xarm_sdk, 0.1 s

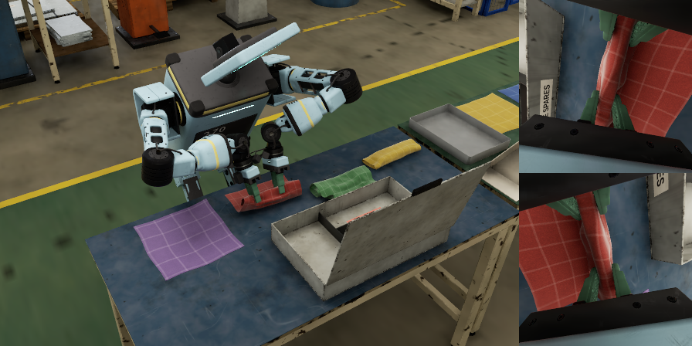R 420 -56 52, 42 10 -90, 91 0 42, 24. L 421 43 51, 42 -9 -90, -91 1 -42, 24. Base. Camera 1678 -792 1272, -68 41 -61, 52 85 -1
right.set_servo_cartesian([420.5, -56.4, 51.7, 155.0, -5.1, 92.5])
right.set_gripper_position(188)
left.set_servo_cartesian([420.6, 42.6, 50.6, -155.1, -4.4, -92.4])
left.set_gripper_position(188)
base.move(0.0, 0.0, 0.0)

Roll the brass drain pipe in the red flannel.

right.set_servo_cartesian([417.8, -56.3, 52.9, 149.2, -4.8, 93.0])
right.set_gripper_position(116)
left.set_servo_cartesian([417.3, 42.8, 51.9, -149.0, -3.9, -93.2])
left.set_gripper_position(119)
